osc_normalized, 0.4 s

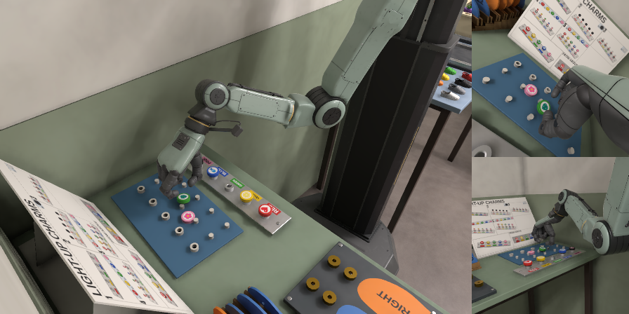R 631 -234 865, 9 0 -100, 100 0 9, 20, tips 22 29 128, 23 84 130, 8 53 89, -13 48 79. Camera 1038 282 1535, -58 -48 -65, -65 76 1

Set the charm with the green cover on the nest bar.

[0.005, 0.002, -0.008, 0.133, -0.089, 0.156, 0.65, 0.000, 0.000, 0.000, 0.000, 0.000, 0.000, 0.000, 0.000, 0.000, 0.000, 0.000, 0.000]
